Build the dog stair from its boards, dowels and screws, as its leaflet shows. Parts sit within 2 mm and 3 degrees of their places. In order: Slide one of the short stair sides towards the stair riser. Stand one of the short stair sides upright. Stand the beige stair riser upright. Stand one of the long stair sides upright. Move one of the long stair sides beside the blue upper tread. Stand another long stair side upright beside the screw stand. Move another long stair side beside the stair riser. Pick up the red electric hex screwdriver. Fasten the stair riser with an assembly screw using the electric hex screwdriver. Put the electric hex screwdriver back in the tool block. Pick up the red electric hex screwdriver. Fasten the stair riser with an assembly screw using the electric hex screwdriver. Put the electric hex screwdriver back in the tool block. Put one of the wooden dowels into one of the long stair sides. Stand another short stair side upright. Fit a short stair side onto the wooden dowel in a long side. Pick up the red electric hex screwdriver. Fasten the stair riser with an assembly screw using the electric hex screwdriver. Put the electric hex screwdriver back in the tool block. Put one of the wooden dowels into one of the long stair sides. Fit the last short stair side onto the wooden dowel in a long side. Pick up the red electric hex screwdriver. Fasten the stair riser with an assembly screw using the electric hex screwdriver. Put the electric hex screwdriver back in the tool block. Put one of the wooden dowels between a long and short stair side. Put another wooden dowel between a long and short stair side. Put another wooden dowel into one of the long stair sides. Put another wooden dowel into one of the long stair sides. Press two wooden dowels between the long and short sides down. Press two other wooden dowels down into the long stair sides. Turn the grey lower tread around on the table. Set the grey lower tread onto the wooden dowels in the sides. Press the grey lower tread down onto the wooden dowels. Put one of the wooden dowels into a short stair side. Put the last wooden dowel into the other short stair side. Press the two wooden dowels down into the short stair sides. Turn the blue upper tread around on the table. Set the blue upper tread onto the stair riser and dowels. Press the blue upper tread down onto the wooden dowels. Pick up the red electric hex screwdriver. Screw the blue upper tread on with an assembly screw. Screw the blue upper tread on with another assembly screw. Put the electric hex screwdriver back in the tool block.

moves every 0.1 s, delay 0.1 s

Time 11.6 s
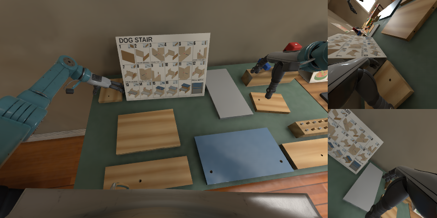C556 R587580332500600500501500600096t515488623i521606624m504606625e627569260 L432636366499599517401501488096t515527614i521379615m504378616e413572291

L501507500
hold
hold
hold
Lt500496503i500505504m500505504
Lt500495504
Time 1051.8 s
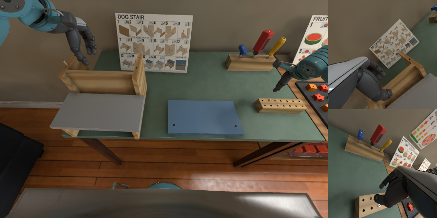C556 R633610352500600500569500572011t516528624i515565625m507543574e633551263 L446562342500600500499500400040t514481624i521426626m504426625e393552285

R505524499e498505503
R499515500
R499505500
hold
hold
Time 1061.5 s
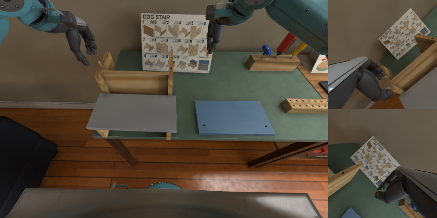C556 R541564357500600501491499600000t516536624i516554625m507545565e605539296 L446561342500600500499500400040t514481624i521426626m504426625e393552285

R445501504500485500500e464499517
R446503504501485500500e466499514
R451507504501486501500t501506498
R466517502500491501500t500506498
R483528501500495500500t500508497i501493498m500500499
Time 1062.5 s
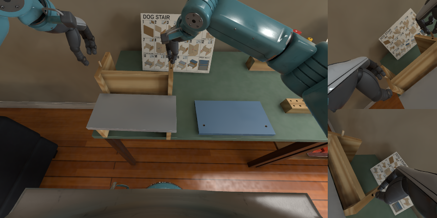C556 R512577359500600501464499593000t516536624i516554626m507545564e585545304 L446561342500600500499500400040t514481624i521426626m504426625e393552285

hold
hold
hold
R501500500
hold
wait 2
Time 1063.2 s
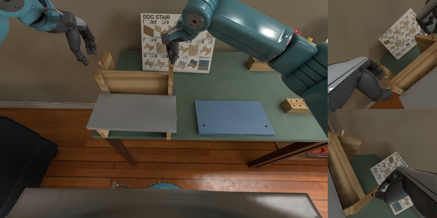C556 R512577359500600501464499593000t516536624i516554626m507545565e585545304 L446561342500600500499500400040t514481624i521426626m504426625e393552285

R500503500501500503500
R501505501502500506500
hold
R501501501501500502500
hold
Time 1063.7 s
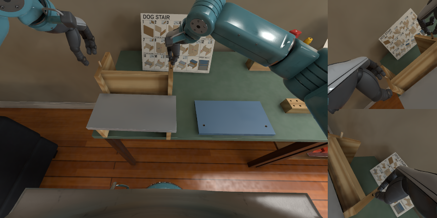C556 R512578360495600503464495593000t516536624i516554626m507545565e587548303 L446561342500600500499500400040t514481624i521426626m504426625e393552285

Rt500506498i501495498
hold
R500502499502500499500
R500504498504501499500
R500504498504501500500
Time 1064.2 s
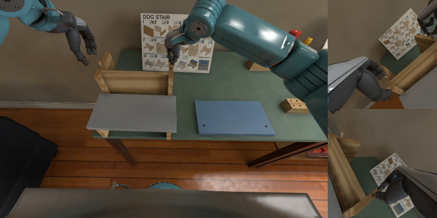C556 R512579360495600505464494593000t516536624i516555626m507545565e588548303 L446561342500600500499500400040t514481624i521426626m504426625e393552285

R500502499503500500500
hold
hold
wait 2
R500502500
R500504500
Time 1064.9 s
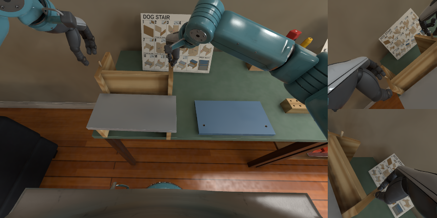C556 R512579359495600509464490593000t516536624i516555626m507545565e589549302 L446561342500600500499500400040t514481624i521426626m504426625e393552285

R500505500
R500504500
R500505500i501493498
Rt501506498i501491497m500500499
Rt501508498i501490497m500500498
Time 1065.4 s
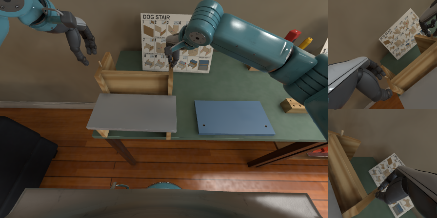C556 R512581360495599509464490593000t515537624i516555626m507545565e589550302 L446561342500600500499500400040t514481624i521426626m504426625e393552285

R500503500t501509497i502489496
R500504500t501510497i502488496
Rt501512496i502487495
Rt502512496
Rm500500499
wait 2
R500500500500500500500
hold
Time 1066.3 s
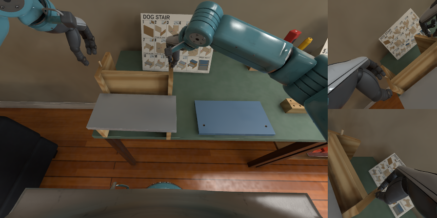C556 R512581360495599509464490593000t515537624i516554626m507545563e589550302 L446562342500600500499500400040t514481624i521426626m504426625e393552285

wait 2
Rt501507498i501492498
Rt500501500i500499500
Rt500499500i500501500
Rt500498500i500501499
Ri500502499
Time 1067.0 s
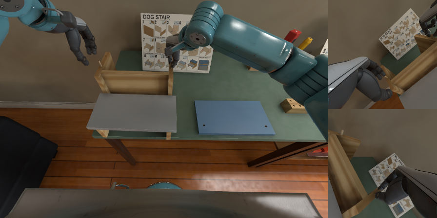C556 R512581360495599509464490593000t515535624i516556626m507545563e589550302 L446561342500600500499500400040t514481624i521426626m504426625e393552285

Rt500498500
Rt500493500i499510500m500499503
Rt500492500m500499504
Rt500495500i499507500m500497506
Rt501499500m499500507
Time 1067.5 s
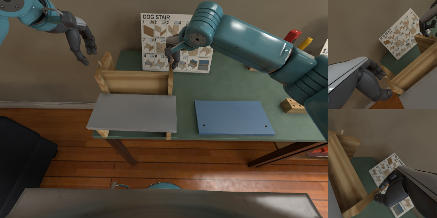C556 R512581360495599509464490593011t515528624i515565625m507543567e589551302 L446561342500600500499500400040t514481624i521426626m504426625e393552285

Rm499501505
Rt500501500m500500503
Rm500500502
Rm500500502
hold
Rm500501502
R500495500
R500488500499500500500
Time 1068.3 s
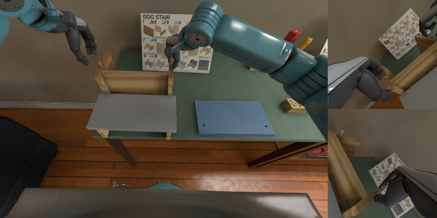C556 R512581360495599509464490593011t515529624i515566625m506543573e589550302 L446561342500600500499500400040t514481624i521426626m504426625e393552285

R500479499
R500473499
R499472500
R500477500
R500486500
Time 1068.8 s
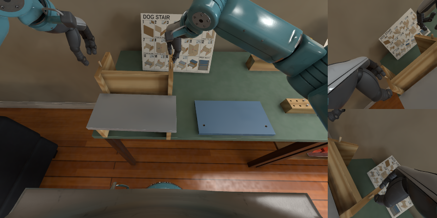C556 R512569359495600508464490593011t515529624i515566625m506544574e587544303 L446561342500600500499500400040t514481624i521426626m504426625e393552285

R500495500
hold
hold
Lt503499501i500498500m500499500
Lt525487500i501485500m500490502
Lt547466489i503460493m500467502
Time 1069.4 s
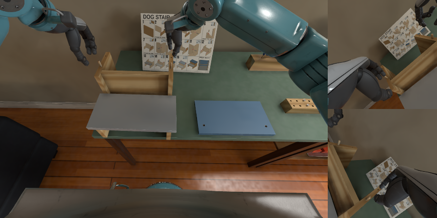C556 R512567359495600508464491593011t515529624i515566625m506544574e587543304 L446561342500600500499500400040t515481624i521425626m504426625e393552285

Lt550446471i505441478m500447494
Lt526436457i505448472m501437477
Lt493443458i503473480m501460481
Lt487467475i501491491m501481487
Lt492487489i500497496m500491492
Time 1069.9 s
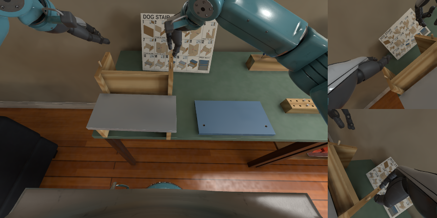C556 R512567359495600508464491593011t515529624i515566625m506544574e587543304 L446561342500600500499500400038t570411584i526360601m504356611e393552285

Lt494497499m500493493
Rt502500501i500502500 Lt495498500
Rt523511499i500515501m499499510
Rt544529488i500545494m498519540
Rt548547472i507562482m496568549
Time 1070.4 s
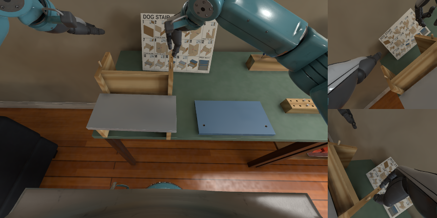C556 R512567359495600508464491593011t521530625i515570626m506543577e587543304 L446561342500600500499500400029t556396574i526357597m504347602e393552285

Rt527556459i510557473m498600521
Rt497550460i509534477m500590486
Rt486531475i506514488
Ri503506494
Rt495505496
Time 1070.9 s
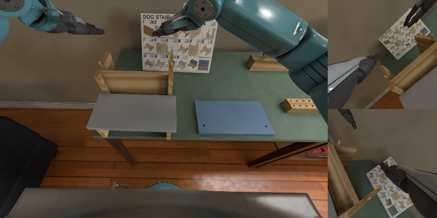C556 R512567359495600508464491593031t561599578i525641600m504649606e587543304 L446561342500600500499500400029t555396574i526357597m504347602e393552285

R499501500500498501500 L500502501500502498500
R498505498500494505500 L501507504501508494500
R496508497499490509500t499500501 L502511507502513491500
R496510497499488510500 L502513508503515489500
R495510497499487510500t499500500 L501513509503515489500
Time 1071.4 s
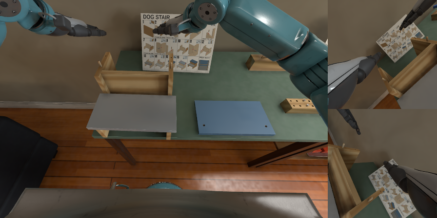C556 R511569359488599507458489590029t556604574i527643597m504653603e590546302 L447564343507600501488502401029t555396574i526357597m504347602e391554281

R495510496499487510500 L501513509503515489500
R495511497499487511500 L501512509503515489500
R496511497499488511500 L501513509503515489500
R496511497499488510500 L501513509503515489500
R495510497499488510500 L502513509503515489500
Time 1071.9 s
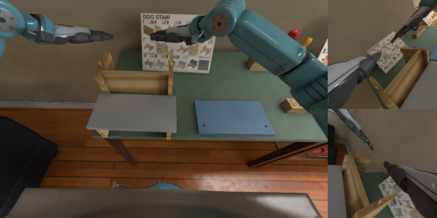C556 R508574357469595500441481578029t555604574i527643597m504653603e595555299 L449570348527596502463512408029t555396574i526357597m504347602e387561274

R494511498499488510500 L502514509503515489500
R495511498499487510500 L501514509502514489500
R495512497499487510500 L501514509502514489500
R495513497499488511500 L502514510503515489500
R495515498499488510500 L502517510503515489500
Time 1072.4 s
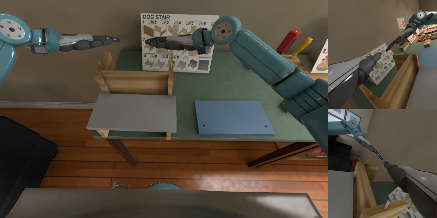C556 R505579355454588490429470564029t555604574i527643597m504653603e594563296 L450577352545589496444525421029t555396574i526357597m504347602e391568274

R495517498499489510500 L502518510503515490500
R495520498500490508500 L502521509503514490500
R496523498500492506500e488512498 L502526506502511492500
R497523499500495504500 L502528504501508495500
R499521499 L501525502
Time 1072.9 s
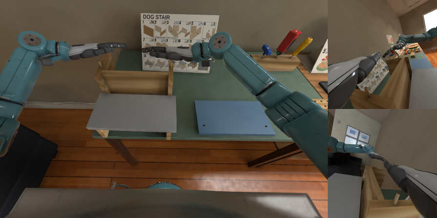C556 R502588353443580479424459550029t555604574i527643597m504653603e587571294 L452587356559579487432541439029t555396574i526357597m504347602e401574281

R500515500 L500518501
R500508500 L499509500
R500502500 L500503500
hold
hold
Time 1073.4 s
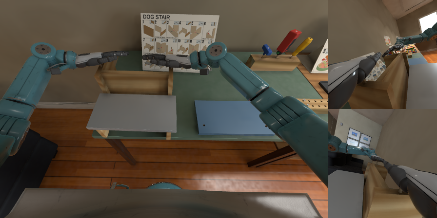C556 R501595353442579478424458549029t555604574i527643597m504653603e585574293 L452595357560579485431542441029t555396574i526357597m504347602e404575282

R500502500 L499503500
R500505500 L499505500
R500507500 L500506500
R500507500 L500506500
R500507500 L500507500
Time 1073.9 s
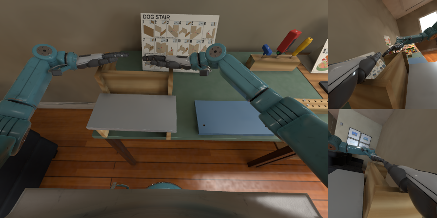C556 R501596353442579478424458549029t555604574i527643597m504653603e585575293 L452596357560579486431542441029t555396574i526357597m504347602e404576282

R500508499 L500508499
L501506499
hold
hold
R500506498500500501500 L501506498
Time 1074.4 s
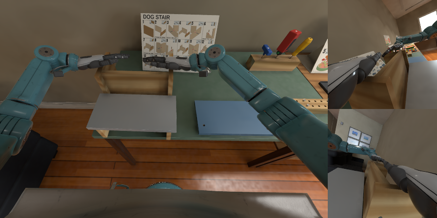C556 R501598353443579478423458549029t555604574i527643597m504653603e584575293 L452598357560579485430542441029t555396574i526357597m504347602e405576282

R500509498 L501508498
R500511498 L501511498
R500513498 L501513498
R500515498 L501514498
R500516498 L501515498
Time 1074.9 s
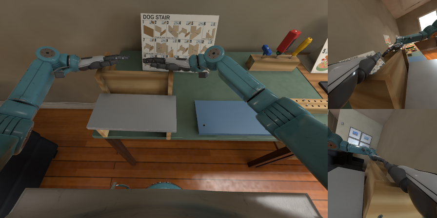C556 R501599354443579478423458548029t555604574i527643597m504653603e583575294 L451599358559579486430542442029t555396574i526357597m504347602e406576283

R500517497 L501517498
R500518497 L501518498
R500519497 L501518497
R500520497 L501518497
R500520497 L501519497
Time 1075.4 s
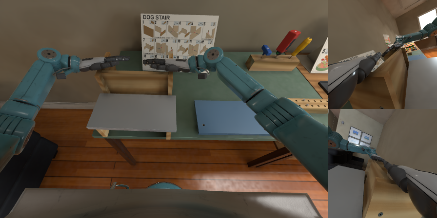C556 R501601355444580479423458548029t555604574i527643597m504653603e582576294 L451601358558580487430542442029t555396574i526357597m504347602e406576283

R500520497 L501519497
R500521497 L501520497
R500521497 L502520497
L502520497
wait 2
R500521497 L501520497
R500522497 L501521497
R500523497 L502522497
R500524496 L502523497
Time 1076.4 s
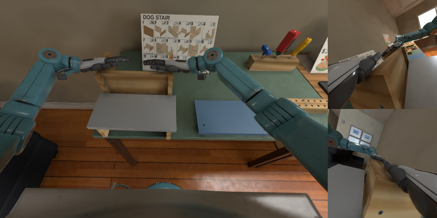C556 R501602355444581480423458548029t555604574i527643597m504653603e582576294 L451602359558581488430542442029t555396574i526357597m504347602e406577284

R500524496 L502524497
R499525496 L502524497
R499525497 L501524496
hold
R500525496
R500525496 L502524497
hold
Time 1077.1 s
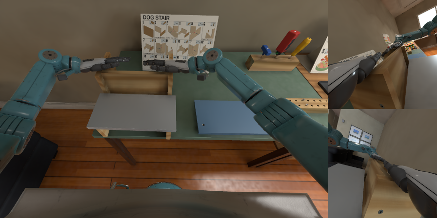C556 R501602355444581481423458547029t555604574i527643597m504653603e582576294 L451602359557581488429541443029t555396574i526357597m504347602e406577284

hold
R499513496 L502512496
R499502496 L502501496
R499490496 L502489497
R499481497 L502480497
R499483498 L501482498
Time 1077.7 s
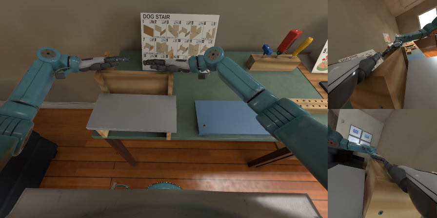C556 R502600353445580478422460548029t555604574i527643597m504653603e584575293 L451600357558580485430540441029t555396574i526357597m504347602e405576282

R500493499
hold
hold
hold
hold
